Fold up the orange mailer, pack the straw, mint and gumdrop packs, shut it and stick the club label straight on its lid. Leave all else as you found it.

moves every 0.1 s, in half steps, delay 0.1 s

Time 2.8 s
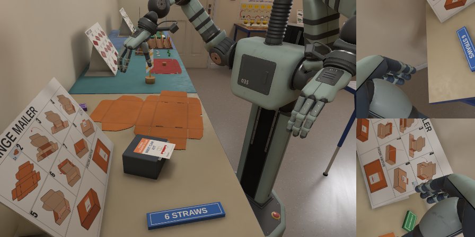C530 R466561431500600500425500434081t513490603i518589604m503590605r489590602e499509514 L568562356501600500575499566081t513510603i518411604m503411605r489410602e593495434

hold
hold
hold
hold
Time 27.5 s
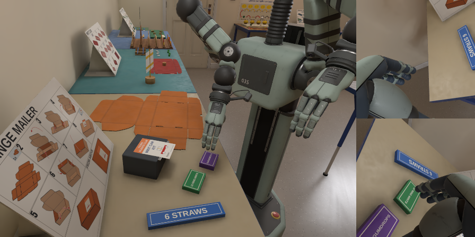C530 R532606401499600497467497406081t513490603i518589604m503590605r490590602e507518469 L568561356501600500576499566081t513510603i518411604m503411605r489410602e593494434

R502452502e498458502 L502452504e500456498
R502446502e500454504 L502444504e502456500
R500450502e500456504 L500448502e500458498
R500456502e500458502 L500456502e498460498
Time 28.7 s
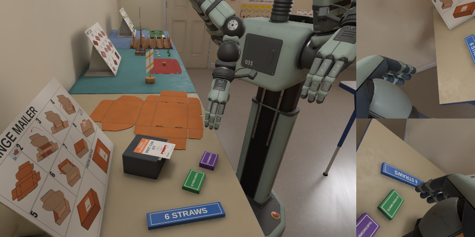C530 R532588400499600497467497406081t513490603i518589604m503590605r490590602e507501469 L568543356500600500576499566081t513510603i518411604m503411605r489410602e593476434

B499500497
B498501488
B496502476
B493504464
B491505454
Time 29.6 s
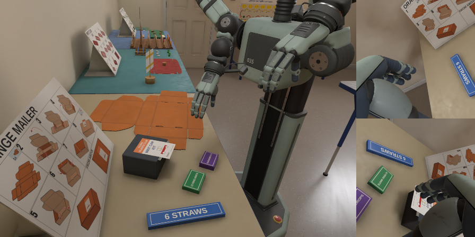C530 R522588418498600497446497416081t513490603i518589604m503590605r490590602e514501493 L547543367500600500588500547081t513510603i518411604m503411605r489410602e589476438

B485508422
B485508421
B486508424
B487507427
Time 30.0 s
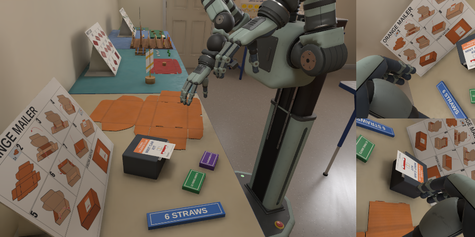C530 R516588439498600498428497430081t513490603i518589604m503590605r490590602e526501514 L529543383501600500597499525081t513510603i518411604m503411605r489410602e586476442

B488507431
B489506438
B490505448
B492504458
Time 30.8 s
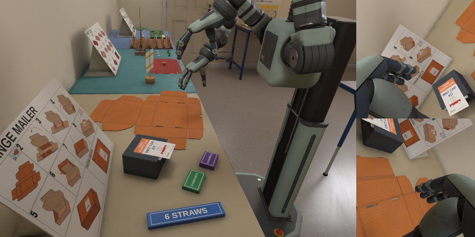C530 R516588464497600498412497453081t513490603i518589604m503590605r490590602e544501532 L512543407501600500600499497081t513510603i518411604m503411605r489410602e583476447

hold
Lm500501500 B500500499
Li498500500m500513500r500507501
Li497500500m500540488r500532497
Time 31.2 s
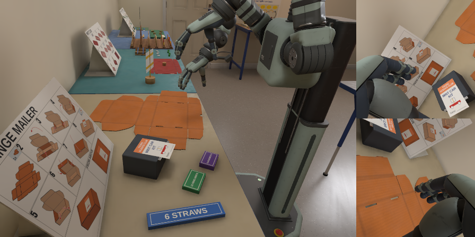C530 R515588464497600498412497453081t513490603i518589604m503590605r490590602e544501532 L512543407501600500600499497081t513510603i518411604m503412605r489410602e583476447

Li496500500m501546471r501553476
Li497500500m502534461r502545460
Lm502514470r501521460
Lr501504477
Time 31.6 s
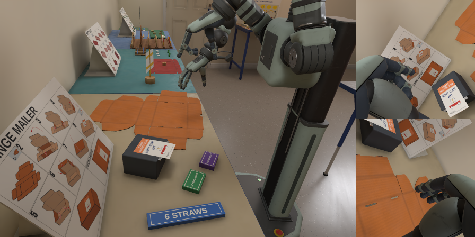C530 R516588464497600498412497453081t513490603i518589604m503590605r490590602e544501532 L512543407500600500600500497061t513510603i513411604m505462571r491466571e583476447

Lm500501495
Lr500500497
Rm500499500
Ri498500500m500485499r500493501
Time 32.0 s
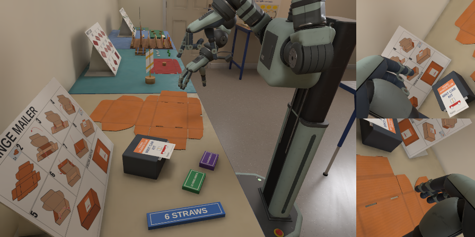C530 R516588464497600498412497453081t513490603i518589604m503590605r490590602e544501532 L512543407501600500600499497061t513511603i513411604m505463562r491466556e583476447

Ri497500500m500463489r500468497
Ri496500500m501453469r501447475
Ri497500500m502467463r502456458
Ri498500500m501485474r502478462
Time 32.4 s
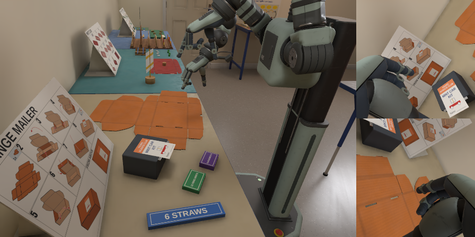C530 R516588464497600498412497453063t513490603i514589604m504541577r491537578e544501532 L512543407501600500600499497061t513511603i513411604m505463562r491466556e583476447

Rr501496478
Rm500498494
Rr500500496
R491506515500492500500
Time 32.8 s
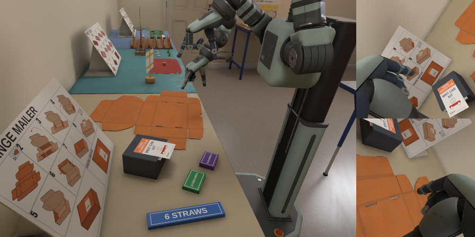C530 R516588464497600498412497453060t513490603i513589604m505536564r492533557e544501532 L512543407501600500600499497061t513511603i513411604m505463562r491466556e583476447

R468518541500476500500
R452528562500466498500m500500499
R448532570500462498500
R448532568500462500500
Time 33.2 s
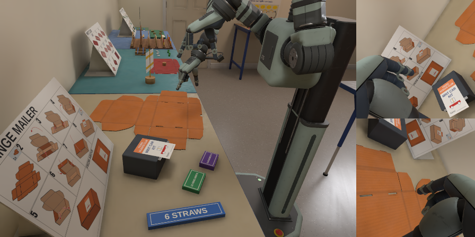C530 R506593475498600499424498435060t513490603i513589604m505536563r492533556e541508550 L512543407501600500600499497061t513511603i513411604m505463562r491466556e583476447

R450530564500462500500
R450530562500462500500
R448532564500462500500
R446538564500462500500
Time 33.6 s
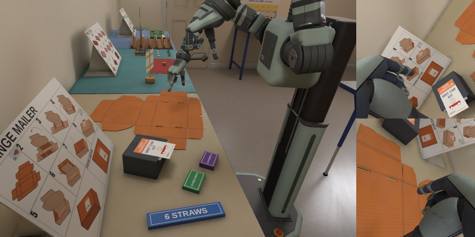C530 R495600489499600498444498417060t513490603i513589604m505536562r492533556e541517563 L512543407500600500600500497061t513511603i513411604m505463562r491466556e583476447

R447550558500462500500
R456570540500470500500
R475590514500484500500e471568481
R490594495e474574480
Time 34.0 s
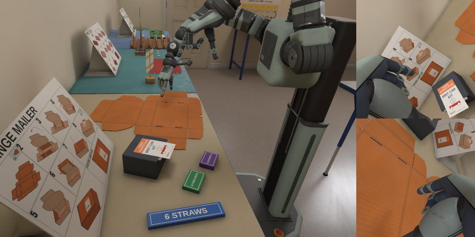C530 R485615498500600498463498407060t513490603i513589604m505536562r492533556e537529563 L512543407501600500600499497061t513511603i513411604m505463562r491466556e583476447

R499588494
R502572496
R504554500
R502532500
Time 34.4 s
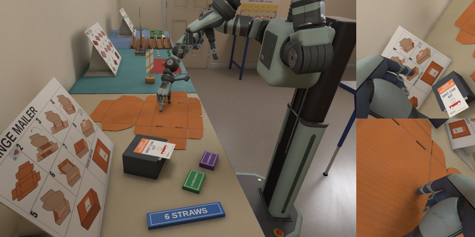C530 R484630496499600498463497407063t513486602i513588604m505536562r492533556e534539560 L512543407500600500600500497061t513511603i513411604m505463562r491466556e583476447

R505530506502500500500
Rt499505502
hold
Rt499506502
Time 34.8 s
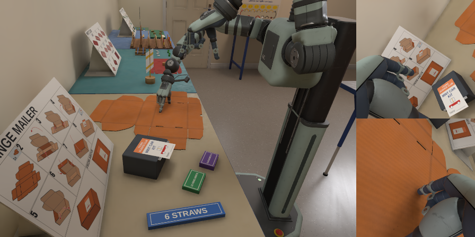C530 R484630496498600498464497407064t513486602i513589604m505536562r492533556e533539559 L513543407500600500600500497061t513511603i513411604m505463562r491466556e583476447

Rt499507503i500501500
Rt499508503 L494508501
L486522505500498498500e490502495
Rt499509503 L479538510501496494500e485502493
L473552514501496494500e477504490
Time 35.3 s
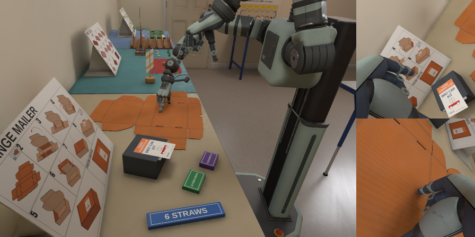C530 R485630496498600498463498407063t513486602i513589604m505536562r492533556e533539559 L511546408501600500600499498061t513511603i513411604m505463562r491466556e581476446

Rt499510503 L470568518501496494500e469506487
Ri501501500 L470584523501496492500e461510485
Rt499511503 L471594532499496492500e457512482
Rt499512503 L475604538497496492500e453516482
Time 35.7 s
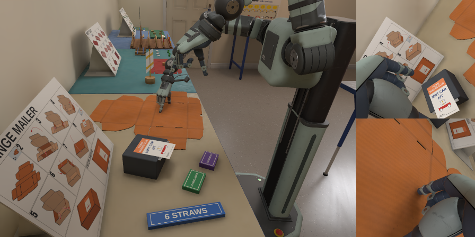C530 R484630496498600499463498407064t513486602i513589604m505536562r492533556e533539559 L506562412507600501600493501061t513511603i513411604m505463562r491466556e573478443

L482610545497498492500e450520480
Rt498513504i500501500 L492610549495500494500e448522479
L501606556494502495500e450524480
Rt498514504 L508600565494506497500e450528478
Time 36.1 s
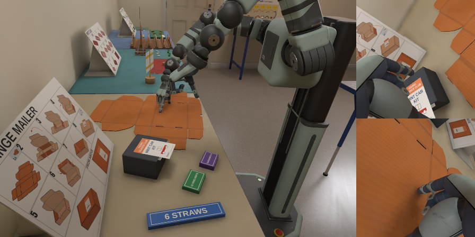C530 R484630497499600499463498407063t513487602i513589604m505536562r492533556e533539559 L503585421513599497599487502061t513511603i513411604m505463562r491466556e561483438

L516592570494510499500e450532476
Rt498515504 L520578572496512504500e452534476
L522564576497514506500e454536476
Ri499500500 L521548578501516508500e458536476
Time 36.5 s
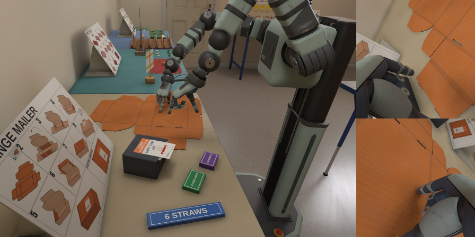C530 R484630497498600499463498407063t513488603i513589604m505536562r492533556e533539559 L507604436512599493599488495061t513511603i513411604m505463562r491466556e551490433

Rt497515504 L521534578503516510500e462536477
L520520574503516512500e466534479
Rt498516503 L514508569505516514500e470534479
L511498563509514515500e474530480
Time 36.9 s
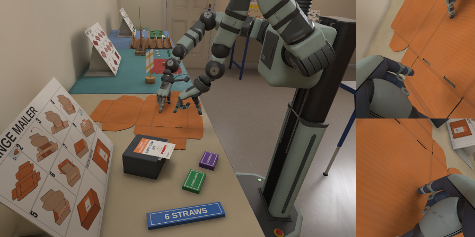C530 R485630497499600499463498407062t513488603i512590603m505536562r492533556e533539559 L511611453503600494598496483061t513511603i513411604m505463562r491466556e543498429

Ri500499500 L509490557509512515500e477528482
Rt498517504 L506486549507510513500e481524484
Ri500498501 L505486539507510513500e487520487
Rt498518504 L502488528507508511500e491516489
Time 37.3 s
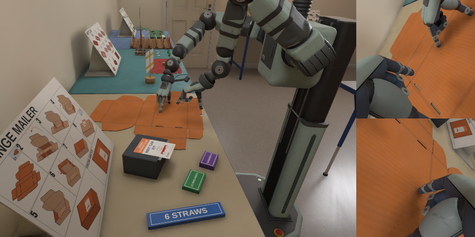C530 R485630497499600499463499407063t513488603i513590603m505536562r492533556e533539559 L513609465492600500596507474061t513511603i513411604m505463562r491466556e539503425

L500492520505504506500e493512491
Ri500497501 L499496510e496506496
L500500504
L498500500
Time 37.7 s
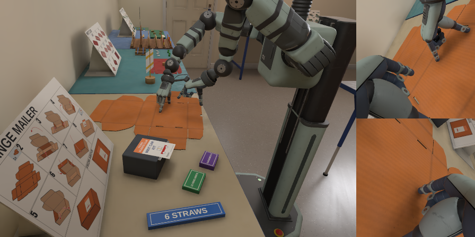C530 R485630497499600499463499407062t513488603i513590603m505536562r492533556e533539559 L514607469488599503595512472061t513511603i513411604m505463562r491466556e538504425

Rt497519504
hold
Ri500496502
hold
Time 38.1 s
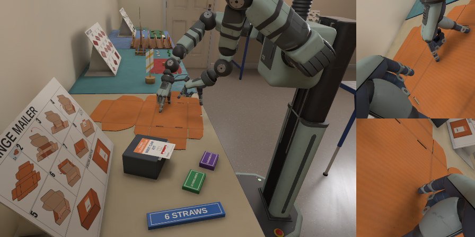C530 R485630497499600499463499407062t513488603i513590603m505536562r492533556e533539559 L514607469488599503595512472061t513511603i513411604m505463562r491466556e538504424

hold
Rt498519504 L496502498
Rt498520504
hold
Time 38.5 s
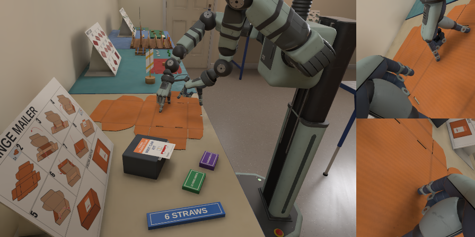C530 R485630497499600499463499407062t513488603i513589604m505536562r492533556e533539559 L513607468488599503595512472061t513511603i513411604m505463562r491466556e538504424

Ri501496502
Lt500499500
R504526504 L504510504i500501501
R504524504 L509520507t500488503i500512503m500500499r500500498
L513526509t500496501i500502500m501500500r500500499
